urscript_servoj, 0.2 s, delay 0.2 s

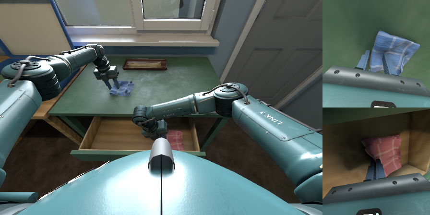R joints 73 -1 -109 83 -106 95 -91, 364 -11 665, 0 -42 -91, 1 -91 42, 3. L joints 85 21 -102 29 105 -78 7, 641 283 765, 1 -9 -100, 0 -100 9, 38. Torso joints 284. Base. Head 0 50. Camera 106 0 1208, 65 0 -76, 0 -100 0
servoj([1.2726, -0.0227, -1.9063, 1.4430, -1.8421, 1.6534, -1.5818]) # right
rq_move(248) # right
servoj([1.4761, 0.3632, -1.7852, 0.5038, 1.8352, -1.3579, 0.1170]) # left
rq_move(168) # left
set_torso([0.284])
set_base([0.000, 0.000, 0.0000])
set_head([0.0012, 0.8690])

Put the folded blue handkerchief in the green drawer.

rq_move(208) # right
servoj([1.4691, 0.3582, -1.7829, 0.4918, 1.8364, -1.3547, 0.1095]) # left
